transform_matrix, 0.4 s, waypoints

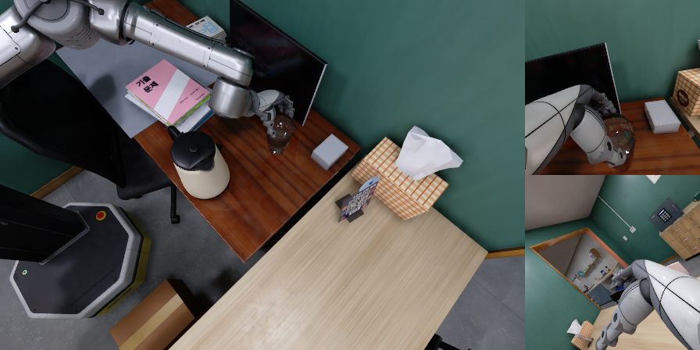R 680 -31 375, -8 100 -5, 99 9 11, 104, tips 9 -10 133, 25 112 135, 7 113 135, -11 113 131. L 425 917 156, 34 17 -92, 29 -95 -6, 72, tips 11 -6 134, 26 -91 136, 7 -97 135, -10 -97 131. Camera 696 566 780, -28 28 -92, 69 72 1
right matrix: -0.111 0.990 -0.085 0.680 0.043 0.090 0.995 -0.031 0.993 0.106 -0.053 0.375; gripper: 0.104; thumb: 0.009 -0.010 0.133; index: 0.025 0.112 0.135; middle: 0.007 0.113 0.135; ring: -0.011 0.113 0.131
left matrix: 0.893 0.291 0.343 0.425 0.247 -0.955 0.166 0.917 0.376 -0.063 -0.925 0.156; gripper: 0.072; thumb: 0.011 -0.006 0.134; index: 0.026 -0.091 0.136; middle: 0.007 -0.097 0.135; ring: -0.010 -0.097 0.131

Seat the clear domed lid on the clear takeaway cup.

right matrix: -0.112 0.990 -0.084 0.680 0.042 0.090 0.995 -0.031 0.993 0.108 -0.052 0.375
left gripper: 0.075; thumb: 0.011 -0.005 0.134; index: 0.026 -0.094 0.136; middle: 0.007 -0.100 0.135; ring: -0.010 -0.099 0.131
